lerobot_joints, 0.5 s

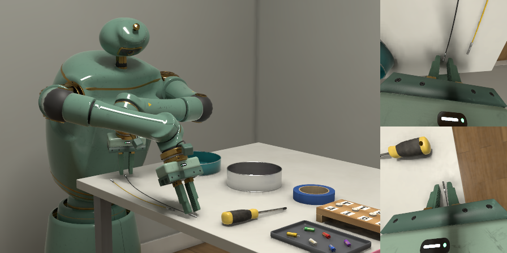R joints 123 40 -112 78 -119 68 -146, 750 -292 22, 47 -6 -88, -14 -99 -1, 18. L joints 105 -21 -84 82 143 -129 -63, 357 -151 24, -21 15 -97, -56 -83 0, 18. Torso joints 111. Camera 1760 -1430 524, -65 73 -19, 75 66 -1
{"right_j1.pos": 123.0, "right_j2.pos": 39.8, "right_j3.pos": -112.2, "right_j4.pos": 78.3, "right_j5.pos": -118.8, "right_j6.pos": 67.9, "right_j7.pos": -146.5, "right_grip.pos": 16, "left_j1.pos": 104.6, "left_j2.pos": -20.7, "left_j3.pos": -84.1, "left_j4.pos": 82.2, "left_j5.pos": 142.6, "left_j6.pos": -129.0, "left_j7.pos": -62.8, "left_grip.pos": 16, "t1.pos": 110.9}

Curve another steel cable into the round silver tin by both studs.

{"right_j1.pos": 121.6, "right_j2.pos": 39.7, "right_j3.pos": -112.4, "right_j4.pos": 78.2, "right_j5.pos": -119.6, "right_j6.pos": 66.7, "right_j7.pos": -145.0, "right_grip.pos": 16, "left_j1.pos": 102.2, "left_j2.pos": -20.2, "left_j3.pos": -84.7, "left_j4.pos": 83.0, "left_j5.pos": 139.2, "left_j6.pos": -128.1, "left_j7.pos": -63.5, "left_grip.pos": 16, "t1.pos": 110.6}
